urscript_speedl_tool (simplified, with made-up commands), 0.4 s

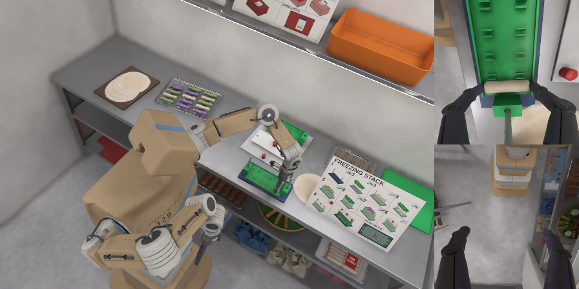R 74 1172 456, 0 100 0, 52 0 85, 126, tips 0 -74 146, 0 74 147. L 443 1374 860, 0 100 0, 53 0 85, 80, tips 0 49 146, 0 -47 147. Base. Camera 1414, 7 78 62, 100 -9 0

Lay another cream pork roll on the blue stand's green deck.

right: speedl(in_tool([0.000, 0.000, 0.000, 0.00, 0.00, 0.00]), a=5)
right: rq_move(0)
right: set_thumb([0.000, 0.000, 0.000])
right: set_index([0.000, 0.000, 0.000])
left: speedl(in_tool([-0.001, -0.002, -0.033, 0.00, 0.00, 0.00]), a=5)
left: rq_move(44)
left: set_thumb([0.000, 0.024, 0.000])
left: set_index([0.000, -0.027, 0.001])
set_base([0.000, 0.000, 0.000])
